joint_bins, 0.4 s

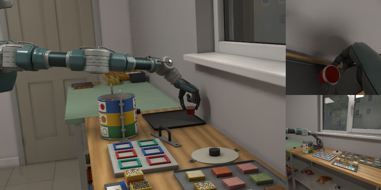R joints 80 62 -90 49 62 -55 57, 613 -632 902, 3 2 -100, 54 -84 0, 23, tips 15 20 124, 15 72 125, 6 43 69, -10 41 61, -21 40 55. Torso joints 683. Base. Camera -713 -1540 1272, 73 66 -18, 66 -75 -7

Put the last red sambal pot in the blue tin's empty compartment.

162 170 113 211 111 84 168 20 128 128 128 128 128 128 128 128 128 128 128 128 128 128 128 126 128 128 128
